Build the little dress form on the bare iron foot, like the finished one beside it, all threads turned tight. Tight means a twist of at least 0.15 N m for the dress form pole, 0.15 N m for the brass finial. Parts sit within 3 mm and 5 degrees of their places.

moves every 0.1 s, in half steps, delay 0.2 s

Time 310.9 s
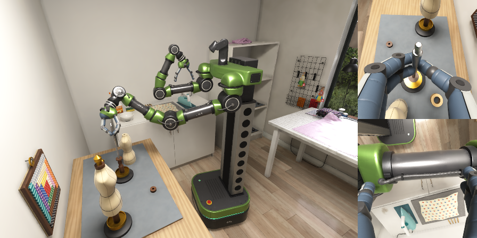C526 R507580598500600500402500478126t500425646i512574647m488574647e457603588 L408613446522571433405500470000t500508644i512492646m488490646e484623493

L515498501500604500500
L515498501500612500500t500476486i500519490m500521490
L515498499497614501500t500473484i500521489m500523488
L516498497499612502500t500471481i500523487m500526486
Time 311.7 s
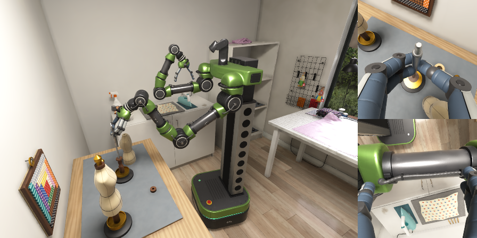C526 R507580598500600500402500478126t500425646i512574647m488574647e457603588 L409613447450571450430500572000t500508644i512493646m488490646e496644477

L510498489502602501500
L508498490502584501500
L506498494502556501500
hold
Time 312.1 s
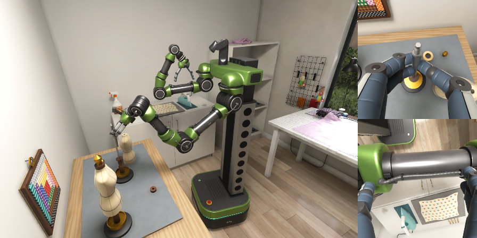C526 R507580598500600500402500478126t500425646i512574647m488574647e457603588 L410613446430571492490501599000t500508644i512493646m488491646e500639459

hold
hold
hold
L503498499502498501500t500478487i500517491m500520490
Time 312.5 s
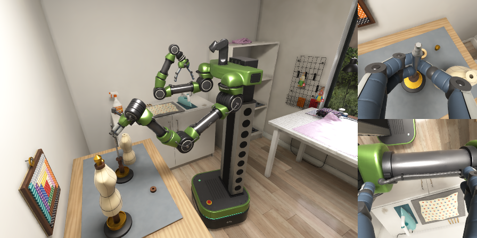C526 R507580598500600500402500478126t500425646i512574647m488574647e457603588 L410613446429571502503500600000t500508644i512493646m488490646e500637456

L503496499502492501500t500492496i500506497m500507497
L501496503500472500500t500501500i500499500m500499500
L502498505500446500500t500502500i500498500m500498500
L499498510500418500500t500502500i500497500m500496500
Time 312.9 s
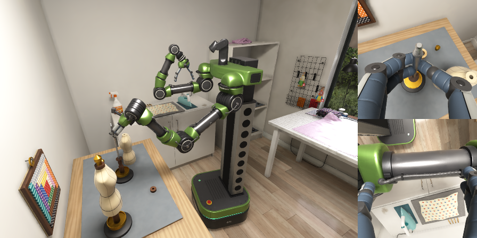C526 R507580598500600500402500478126t500425646i512574647m488574647e457603588 L410613446429571500500500600000t500509644i512493646m488490646e500637456

L499498510499398502500t500502499i500497499
L496498511499388502500m500498500
L494498511499386502500i500498500
L493496508499386502500
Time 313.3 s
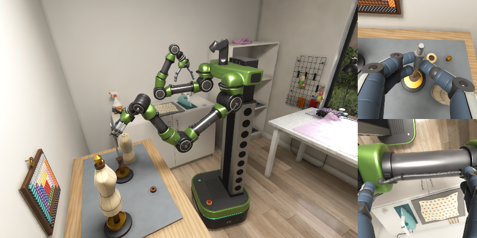C526 R507580598500600500402500478126t500425646i512574647m488574647e457603588 L410613446437571469456500590007t500512644i512489646m488487646e499642465

L493496508497384501500i500498500
L494496506497382501500t500502501i500498501m500499501
L492496506497380501500i500498501
L490496503497382501500t500503502i500498501
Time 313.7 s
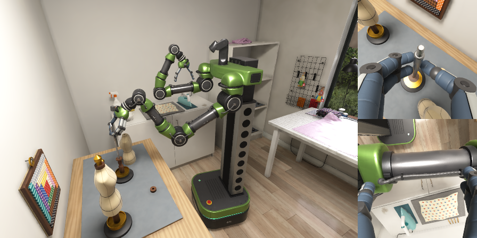C526 R507580598500600500402500478126t500425646i512574647m488574647e457603588 L409613446475572435407500536009t500513644i512487646m488486646e492640485

L491496501496390499500t500502501
L494496500496410501500
L498496499498432499500
L501496498497460501500
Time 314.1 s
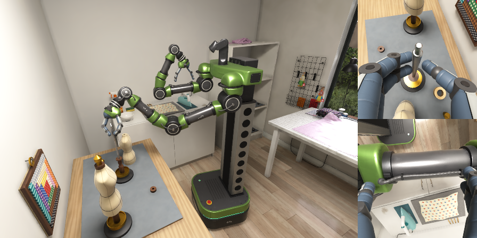C526 R507580598500600500402500478126t500425646i512574647m488574647e457603588 L408613446515571432402501479013t500516645i512486646m488485647e486629492

hold
hold
hold
hold
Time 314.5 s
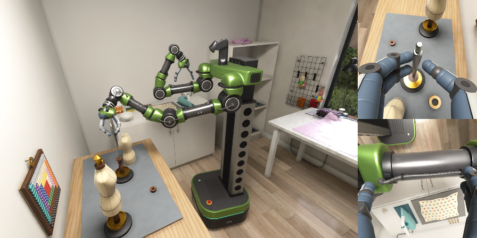C526 R507580598500600500402500478126t500425646i512574647m488574647e457603588 L408613446531571436410500457013t500516645i512486647m488485647e482616493

Lt500496500i500504500m500504500
L504500499500504500500t500495500i500505500m500505500
Lt500495500m500505500
L504500499500506500500t500495500i500505500m500506500
Lt500495500i500505500m500500499
L504498499500506500500t500499499i500501499m500502499
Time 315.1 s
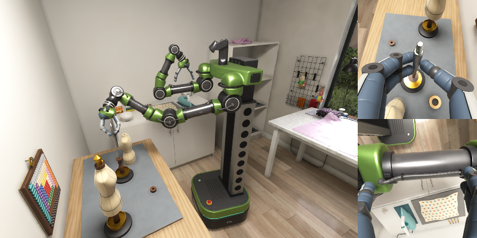C526 R507580598500600500402500478126t500425646i512574647m488574647e457603588 L408613446530570436409500458006t500512645i512489647m488489647e482617493

L503498499500506500500t500488493i500509495m500511495
L504498499500508500500t500477486i500518490m500521490
L504498499500520500500
L508498503500538500500m500519491
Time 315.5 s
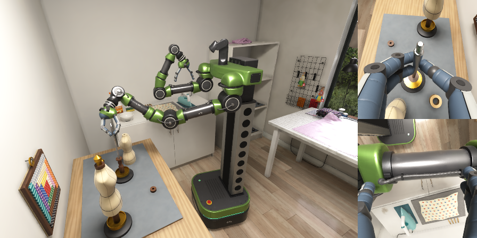C526 R507580598500600500402500478126t500425646i512574647m488574647e457603588 L408613446528570435408500461003t500510645i512491646m488490647e482619493

L509498503500564500500i500516492
L512498502500588500500
L515498501500604500500
L515498501499612502500t500478488i500517492m500520491
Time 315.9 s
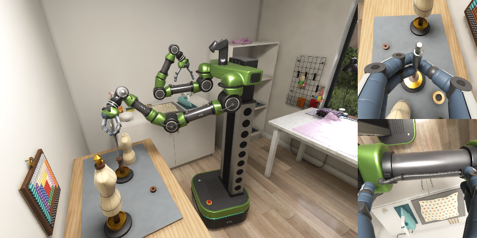C526 R507580598500600500402500478126t500425646i512574647m488574647e457603588 L408613446511571430401500485000t500508644i512492646m488491646e487631491

L515498499499612502500t500475485i500519490m500522489
L516498497499612502500t500472482i500522488m500524487
L515498494500612500500t500471481i500522487m500526486
L513498494500612500500
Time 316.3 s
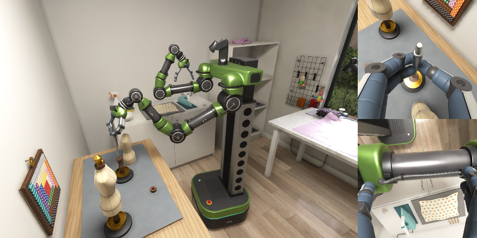C526 R507580598500600500402500478126t500425646i512574647m488574647e457603588 L409613447473571435408500539000t500508644i512493646m488491646e493641484

L511498491500614500500
L512498489502612501500
L510498491502602501500
L508498490504584501500
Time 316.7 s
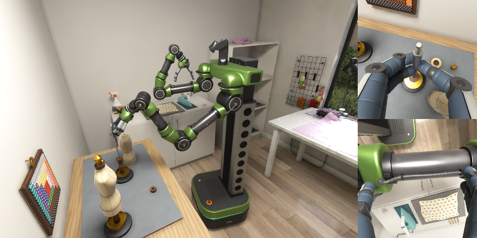C526 R507580598500600500402500478126t500425646i512574647m488574647e457603588 L409613446437571468457501590000t500508644i512493646m488491646e499643465

L506498494502556501500
hold
hold
hold
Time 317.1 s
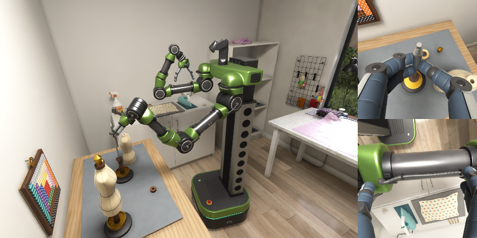C526 R507580598500600500402500478126t500425646i512574647m488574647e457603588 L410613446429571500500501600000t500508644i512493646m488491646e500637456

L503498499502500501500
hold
hold
L504498501500498500500t500485492i500512494m500514494
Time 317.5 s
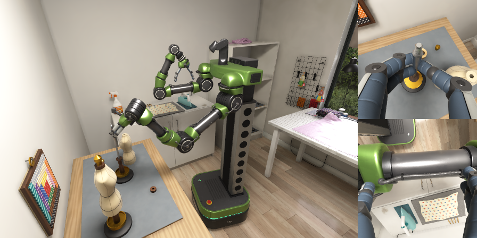C526 R507580598500600500402500478126t500425646i512574647m488574647e457603588 L410613446429571501503501600000t500508644i512493646m488491646e500637456

L504496501500492500500t500499500i500501500m500501500
L503496503500472500500t500501500i500499500m500499500
L502498505500448500500t500502500i500497500m500497500
L499498510500418500500t500502499i500497499m500496500
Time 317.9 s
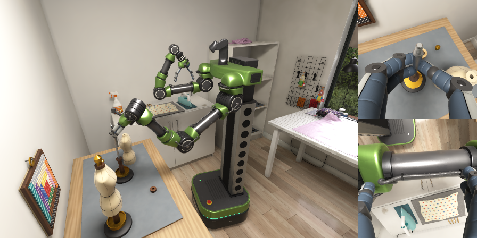C526 R507580598500600500402500478126t500425646i512574647m488574647e457603588 L410613446430571500500500600001t500510645i512492646m488491646e500637457

L498498512499398502500
L496496511499386502500m500498500
L494496511499386502500i500499500
L493496508499386502500
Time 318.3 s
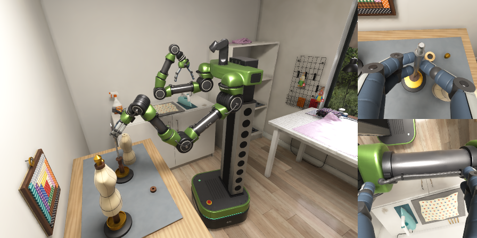C526 R507580598500600500402500478126t500425646i512574647m488574647e457603588 L410613446435571474463501593007t500513644i512490646m488487646e499642465

L493498508499386502500
L494498506497382501500i500498500
L492496506497380501500t500501501i500497501
L490496503496382501500t500502501m500499500
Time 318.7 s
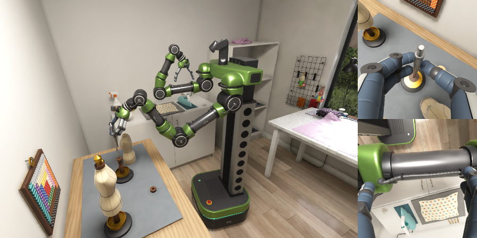C526 R507580598500600500402500478126t500425646i512574647m488574647e457603588 L409613446469572437410500544008t500513644i512489646m488487646e492640484

L491496501496390501500
L494496500496410501500t500502501
L496496499497432501500i500499500
L501496498497460501500
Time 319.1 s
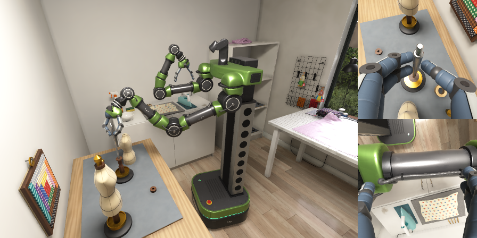C526 R507580598500600500402500478126t500425646i512574647m488574647e457603588 L408613446510571431401500486011t500514645i512486646m488486646e486629492

Li500499500
L504498499500494500500m500499501
hold
hold
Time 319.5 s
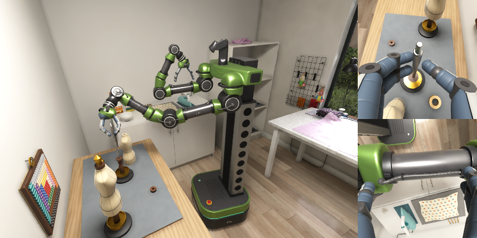C526 R507580598500600500402500478126t500425646i512574647m488574647e457603588 L408613446530570436410500457013t500515645i512486646m488486646e482617493

hold
L504498501500502500500t500495500i500505500m500506500
L504498501500504500500
Lt500495500m500506500
L504500499500506500500t500495500i500505500m500506500
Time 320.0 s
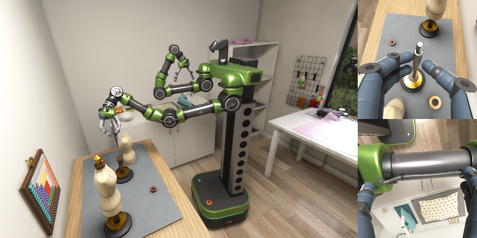C526 R507580598500600500402500478126t500425646i512574647m488574647e457603588 L408613446530571436410500457010t500514646i512487647m488487647e482617493

Lt500500499i500505500m500501499
L503498499500506500500t500498499i500501500m500503499
L503498499500506500500t500486493i500509495m500512494
L503498499500508500500t500474486i500517490m500521490
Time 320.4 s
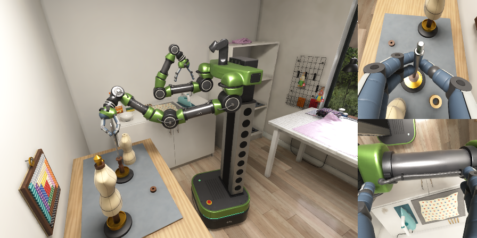C526 R507580598500600500402500478126t500425646i512574647m488574647e457603588 L408613446529571435409500460004t500512646i512491647m488490647e482618493

L504498499500520500500t500468479i500524486m500527485
L508498503500538500500t500470480
L509498503500564500500
L512498502499588502500m500527485
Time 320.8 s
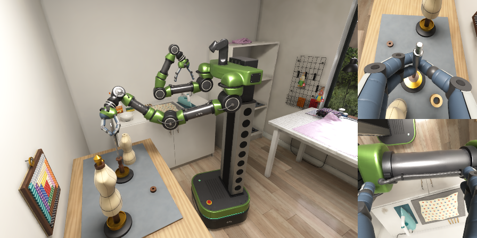C526 R507580598500600500402500478126t500425646i512574647m488574647e457603588 L408613446524571434406500466000t500508644i512492646m488491646e484623493

L515498501499604502500
L516498501499612502500
L515498499499612502500
L514498496499612502500
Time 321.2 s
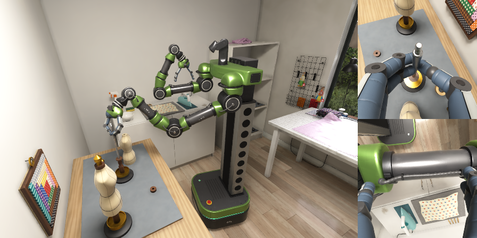C526 R507580598500600500402500478126t500425646i512574647m488574647e457603588 L408613446490571431401500515000t500508644i512493646m488491646e491638487

L515500494499612502500
L513498494499612502500
L511500491500614500500
L510500491502612501500
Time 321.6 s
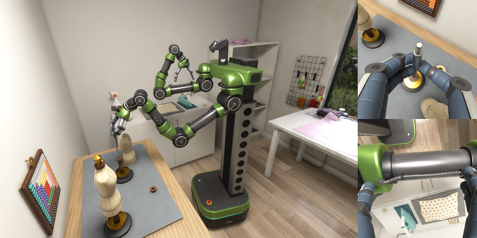C526 R507580598500600500402500478126t500425646i512574647m488574647e457603588 L409613447454571447425500566000t500508644i512493646m488491646e496644477

L510498491502602501500
L508498490502584501500
L506498494502556501500
hold
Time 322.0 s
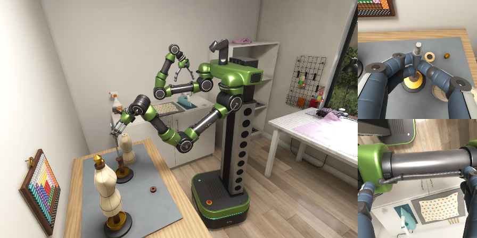C526 R507580598500600500402500478126t500425646i512574647m488574647e457603588 L410613446430571488484501599000t500508644i512493646m488491646e500639459

hold
Lt500472482i500523487
hold
hold
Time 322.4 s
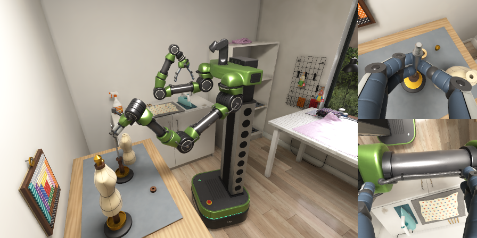C526 R507580598500600500402500478126t500425646i512574647m488574647e457603588 L410613446429571501503501600000t500508644i512493646m488491646e500637456

L502498501502498501500t500485492i500512494m500514494
L502496501502492501500t500499500i500500501m500501500
L503496503500472500500t500501500i500498500m500498500
L502498505500446500500t500502500i500497500m500497500
L499498510500418500500t500502499i500497499m500496500
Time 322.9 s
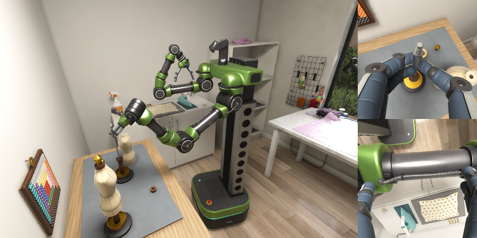C526 R507580598500600500402500478126t500425646i512574647m488574647e457603588 L410613446430571500500500600002t500510645i512492647m488490647e500637457

L496498511499398502500t500502499i500497499
L496498511499388502500
L496498511499386502500
L495496509499386502500i500498501m500499500
